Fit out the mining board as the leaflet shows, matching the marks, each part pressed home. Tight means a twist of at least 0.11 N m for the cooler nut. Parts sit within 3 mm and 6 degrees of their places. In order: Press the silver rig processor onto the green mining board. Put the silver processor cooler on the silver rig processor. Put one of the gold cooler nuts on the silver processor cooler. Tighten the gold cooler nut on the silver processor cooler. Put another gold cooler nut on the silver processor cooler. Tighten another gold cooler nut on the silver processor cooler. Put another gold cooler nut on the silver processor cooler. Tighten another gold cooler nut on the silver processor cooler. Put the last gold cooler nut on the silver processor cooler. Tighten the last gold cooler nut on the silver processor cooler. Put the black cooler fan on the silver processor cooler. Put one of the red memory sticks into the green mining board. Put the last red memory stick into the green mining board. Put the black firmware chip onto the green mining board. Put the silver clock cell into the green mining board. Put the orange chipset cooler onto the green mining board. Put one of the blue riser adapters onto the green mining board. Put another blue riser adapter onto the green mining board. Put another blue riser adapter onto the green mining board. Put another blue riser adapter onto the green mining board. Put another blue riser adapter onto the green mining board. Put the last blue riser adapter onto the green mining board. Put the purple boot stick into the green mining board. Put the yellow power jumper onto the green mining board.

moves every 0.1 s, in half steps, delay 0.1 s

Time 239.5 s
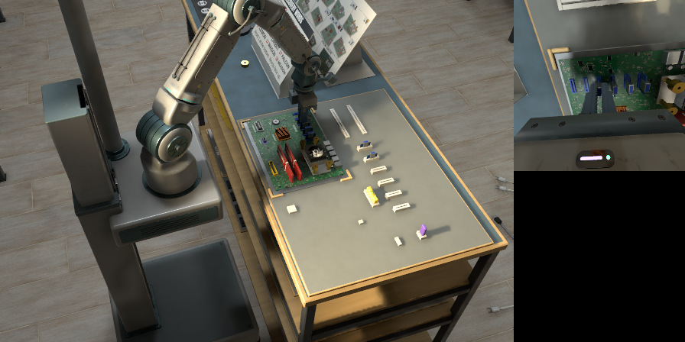C548 R537800574502600500529500404007e490674543

R500506500
R500500500
hold
hold
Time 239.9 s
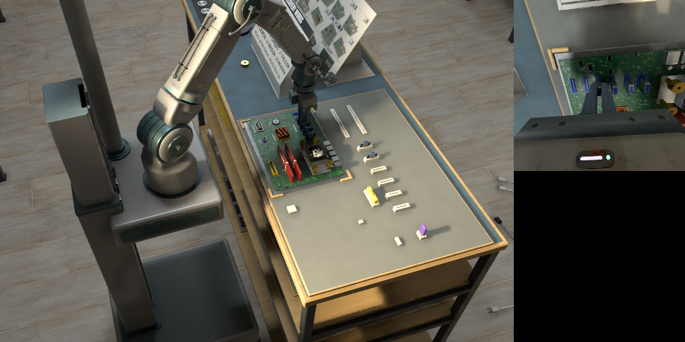C548 R537800574501600500529500404007e490674543

R500498500500500500510
R500498500500500500509
R500496500
R500482500
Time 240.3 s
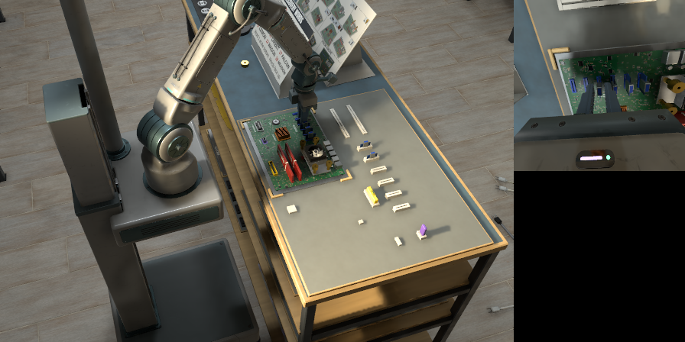C548 R537800574501600500529500404016e490674543

R504464496
R521454484
R544458468
R572476448
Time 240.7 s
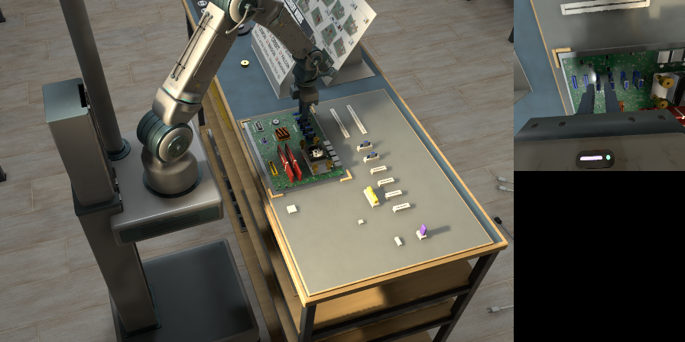C548 R539793572502600500529500404016e488670539

R593490433
R602500425
R605500425
R604500424500502500500
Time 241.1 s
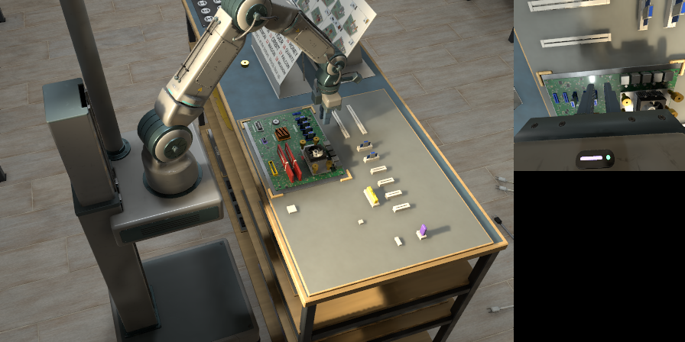C548 R556791561501600500529500404016e496673533

R602500425
R599500428
R592502435
R573510447
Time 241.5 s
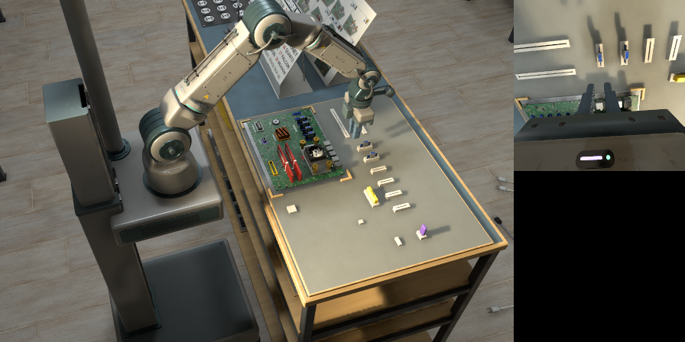C548 R577790546501600500528500404016e507681526

R553520463
R528526480
R510528493
R500518500
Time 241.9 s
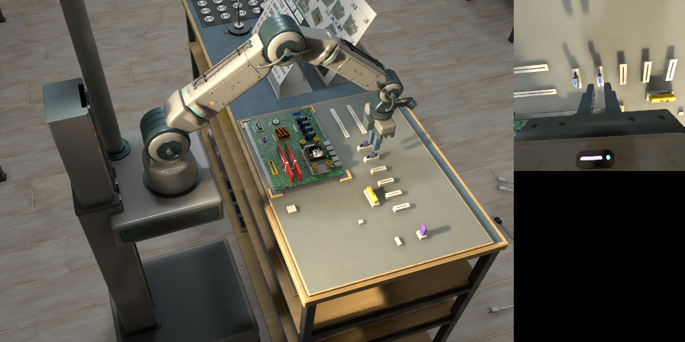C548 R589795537501600500528499404016e516689522

hold
R500500500
hold
R500502500
R500512500
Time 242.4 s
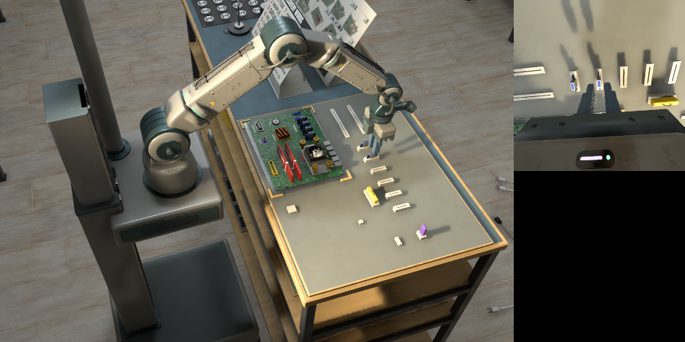C548 R589796537501600500528499404016e516689523

R499524501500498500500
R500530500
R500528500500498500500
R500520500
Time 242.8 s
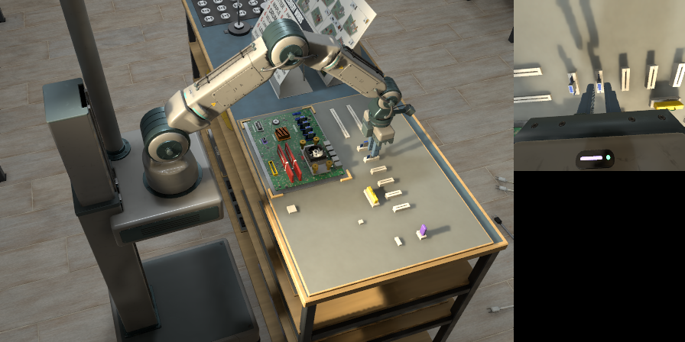C548 R589801537501600500529499404016e518692523

R500514500
hold
hold
R500500500
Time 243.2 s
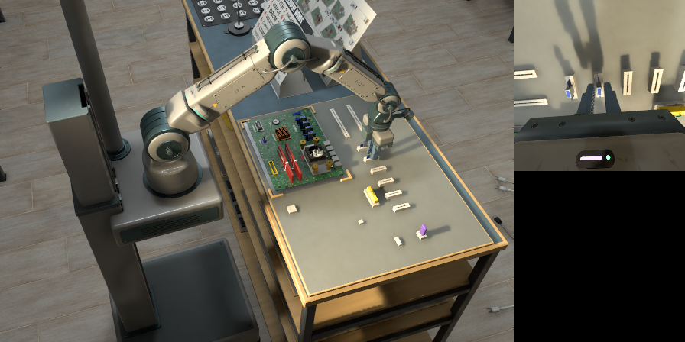C548 R589803537501600500529499404016e518693523

hold
R500500500500500500484
hold
hold
hold
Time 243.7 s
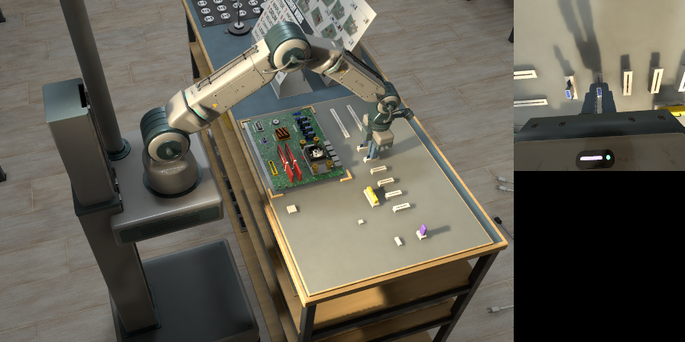C548 R589804537501600500529499404007e518693523

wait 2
R500480500
R500458500
R496430501
R485420511
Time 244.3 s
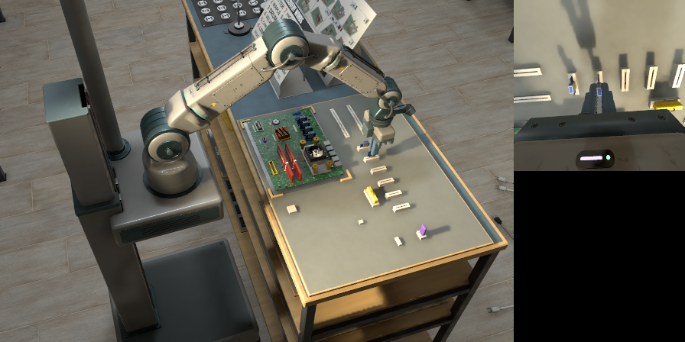C548 R589798537501600500529499404007e517691523

R453438538
R419472566
R400494581
R399498582
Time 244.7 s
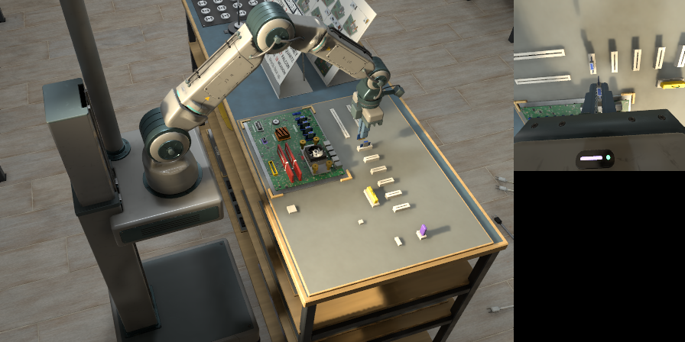C548 R577788546502600500529499404007e508681525

R400500581501498501500e443466541
R399500582
R399500582
R400500581
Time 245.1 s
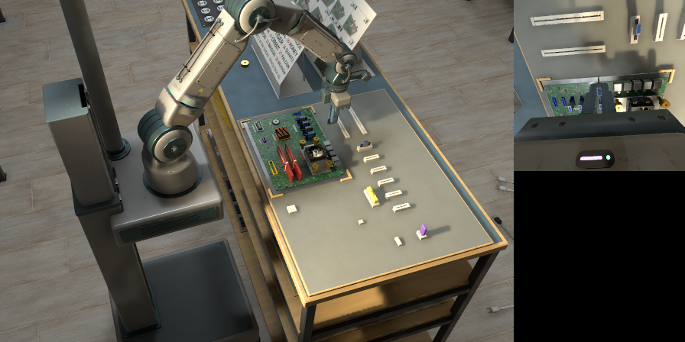C548 R556788563501600500530500405007e496673533

R403500578
R412506570
R438526548
R468546524
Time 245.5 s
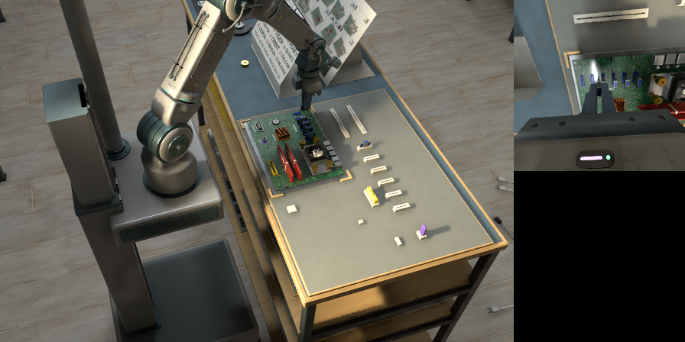C548 R537789579501600500530500405007e486669540

R490550509
R499538501
R500520500
hold
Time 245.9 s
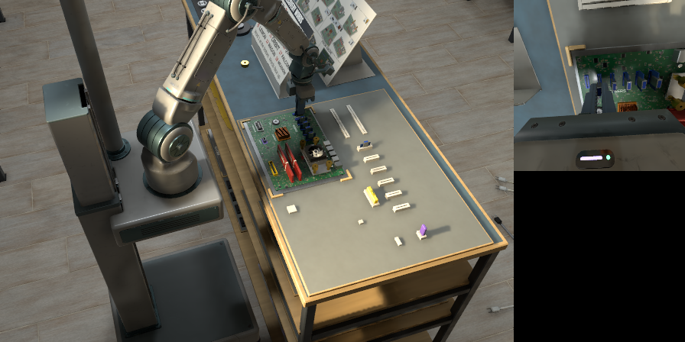C548 R535798580501600500530500405007e488673545

hold
hold
R501502499
R501506499500502500500
R500508500
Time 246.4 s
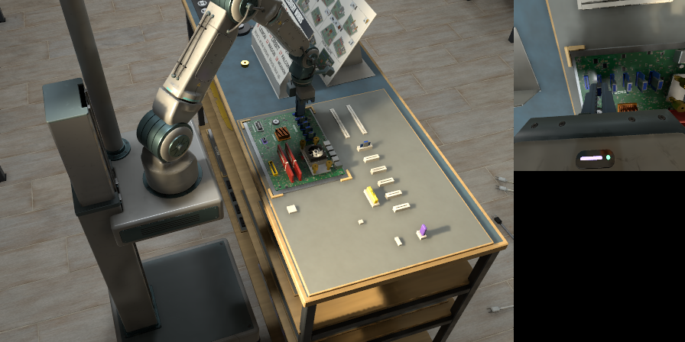C548 R535798580501600501530500405007e488674545

R500510500
R499512499
R499514499
R500516500
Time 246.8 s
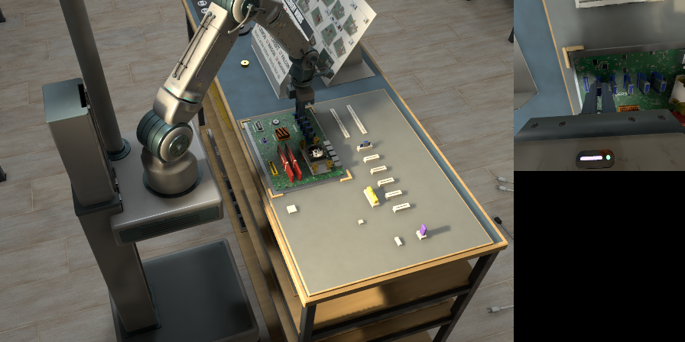C548 R535800580501600501529500404007e488675546

R500520500
R500524500
R500526500
R500520500
R500512500
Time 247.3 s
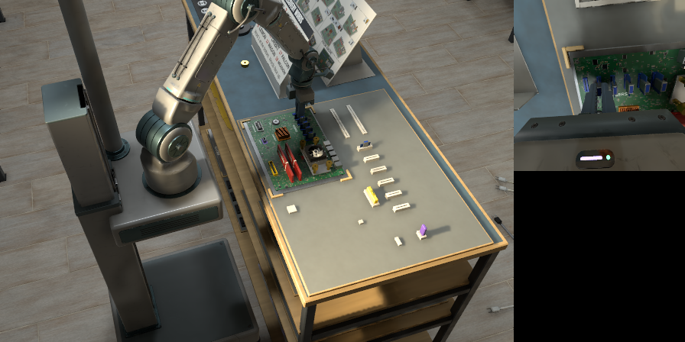C548 R535800580501600501529500404007e489675546

R500506500
R500498500
hold
hold
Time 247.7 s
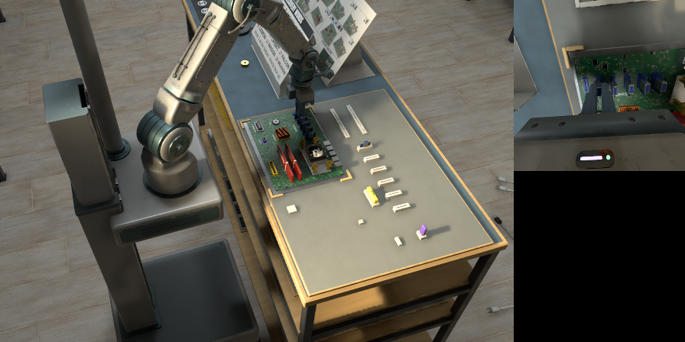C548 R535800580501600500529500404007e489675546

R500498500500500500510
R500498500500500500509
hold
hold
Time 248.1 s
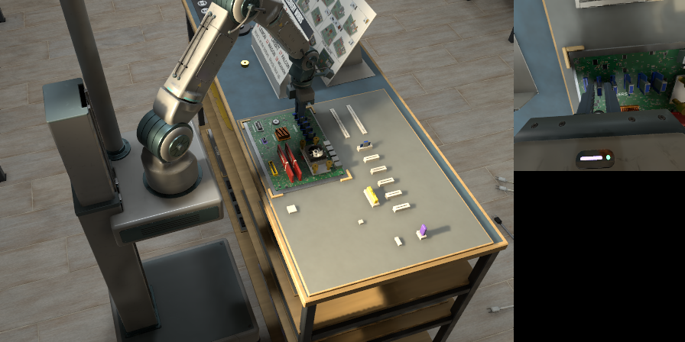C548 R535800580501600500529500404016e489675546

R500496500
R500478500
R504460496
R531454480
R564462460
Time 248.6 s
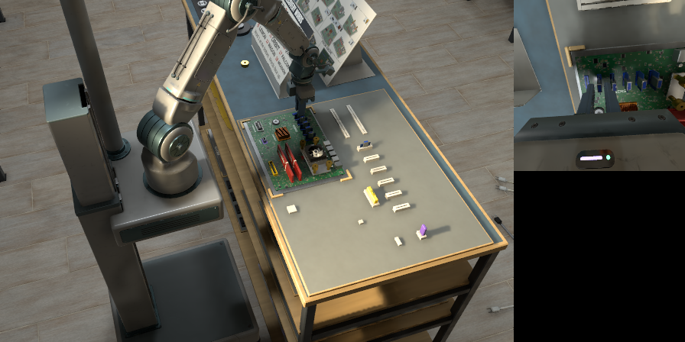C548 R536795580501600501529500404016e487672543

R594478443
R609492432
R615500427500502500500
R616502426
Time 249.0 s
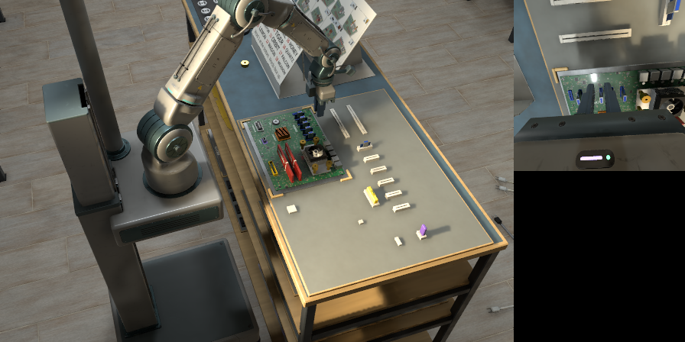C548 R552790570501600500529500404016e494674538

R613500428
R608502434
R592508443
R571516456500502500500
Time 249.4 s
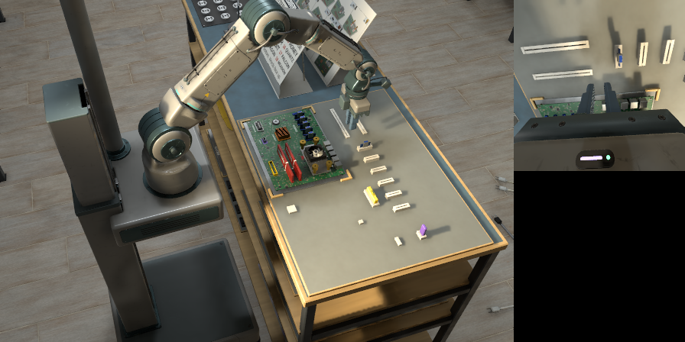C548 R576791555501600500529500404016e507682531

R541526476
R516530491
R500520500
R499508501
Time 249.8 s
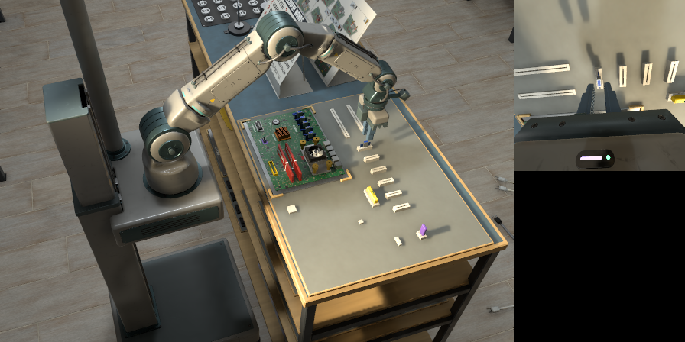C548 R586796549500600500528500404016e514690529

hold
R500500500
R500502500
R497512500500498500500
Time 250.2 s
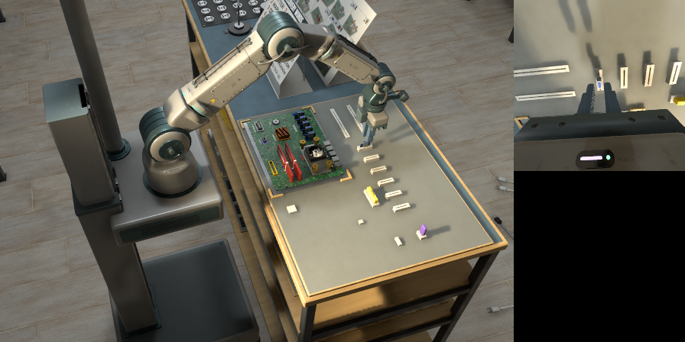C548 R585796549501600500528500404016e514690529

R497524500500496500500
R497530500
R500528500
R500520500
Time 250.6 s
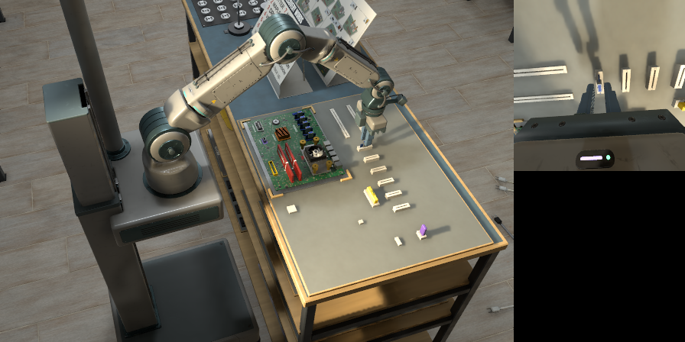C548 R585801549501600500530500404016e515691529

R500514500
hold
hold
hold
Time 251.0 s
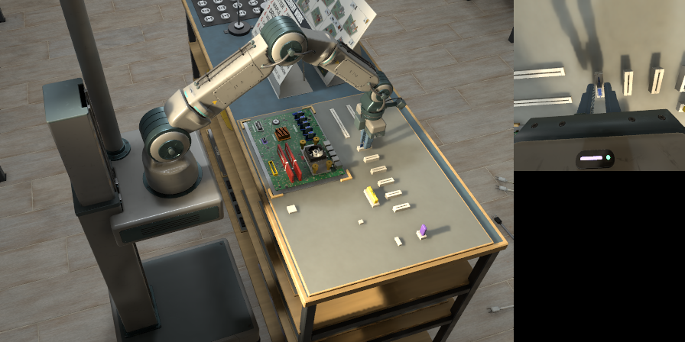C548 R585804549501600500529500404016e516693530

R500500500499500499484
hold
hold
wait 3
R500478500
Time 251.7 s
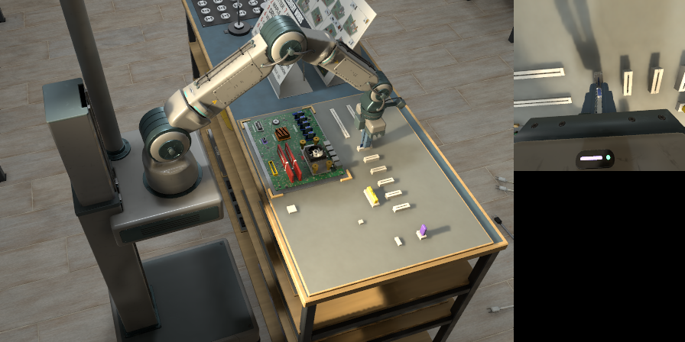C548 R585804549501600499529499404007e516693530

R499452501
R488422508
R469412520
R437428544
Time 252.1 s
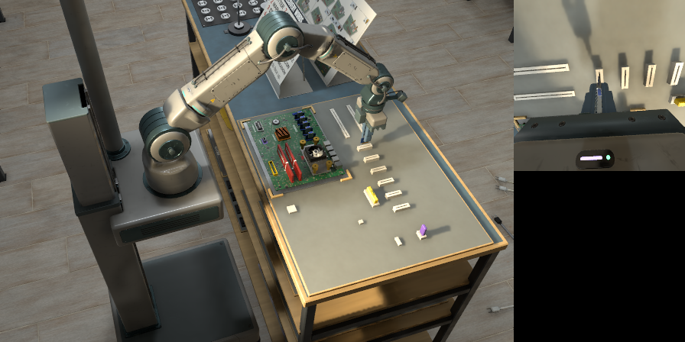C548 R584793550502600500529499404007e510685529

R407458567
R389484580500498500500
R388496582
R386500580501498501500
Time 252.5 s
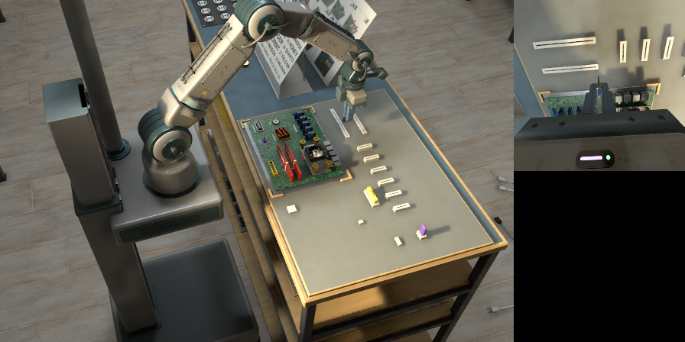C548 R567785562502600500530499405007e500676533

R388502582
R389506580
R396516573
R426538552500498500500
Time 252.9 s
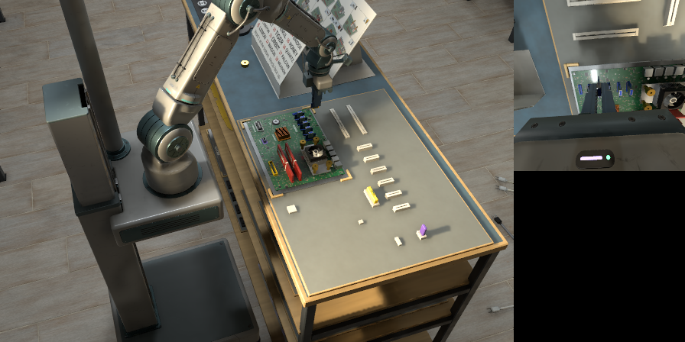C548 R544785579501600500531500405007e488670540

R458558531
R484560512
R496544504
R499522499
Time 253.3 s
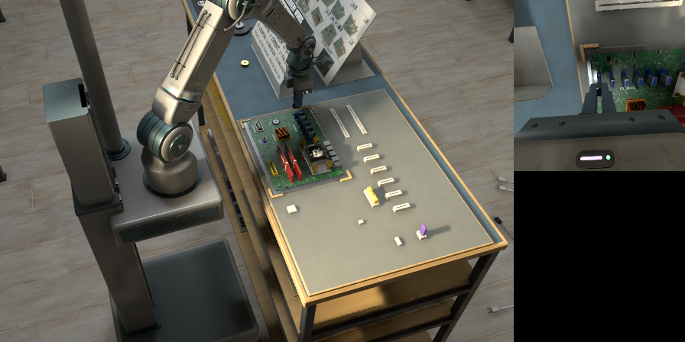C548 R533795587501600500532500405007e486673546

hold
R501500499
hold
hold
R500502500500504500500
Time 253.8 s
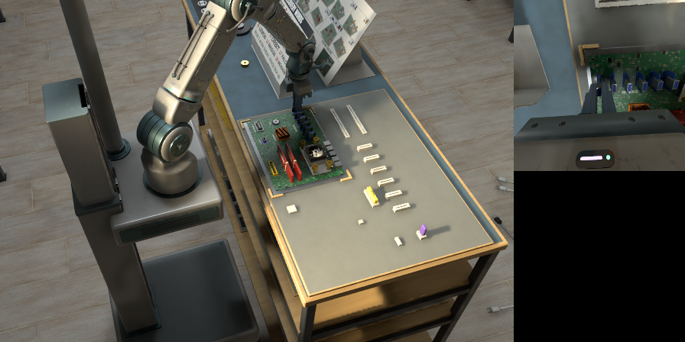C548 R533798586501600501532500405007e487675547

R501504499499506501500
R501508499
R501508499
R500512500
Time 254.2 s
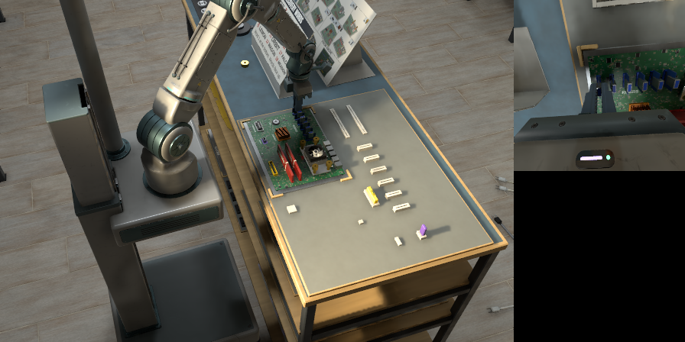C548 R533799586501600500529500404007e487675548

R500514500
R500520500
R501522499
R501526499
